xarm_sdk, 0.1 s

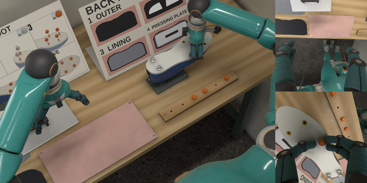R 560 -304 138, 0 0 -100, -90 44 0, 21, tips 0 -19 129, 12 18 130, -12 18 130. L 455 223 358, 0 0 -100, 0 -100 0, 126, tips 0 75 145, 12 -74 147, -12 -74 147. Base. Camera -151 303 1386, 46 -24 -85, -52 -86 -4
right.set_servo_cartesian([560.0, -304.3, 138.3, -179.9, 0.0, -115.9])
right.set_gripper_position(139)
right.move_thumb(0.0, -19.4, 129.4)
right.move_index(11.5, 18.2, 130.4)
right.move_middle(-11.5, 18.4, 130.3)
left.set_servo_cartesian([454.9, 223.1, 358.4, 179.9, -0.2, 0.0])
left.set_gripper_position(850)
left.move_thumb(0.0, 75.1, 145.4)
left.move_index(11.5, -74.1, 146.5)
left.move_middle(-11.5, -74.1, 146.5)
base.move(0.0, 0.0, 0.0)

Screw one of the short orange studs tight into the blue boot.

right.set_servo_cartesian([559.9, -303.9, 136.8, -180.0, 0.0, -94.3])
right.move_thumb(0.0, -19.3, 129.4)
right.move_index(11.5, 18.3, 130.3)
right.move_middle(-11.5, 18.3, 130.4)
left.set_servo_cartesian([455.0, 223.6, 357.3, 179.9, -0.1, 0.0])
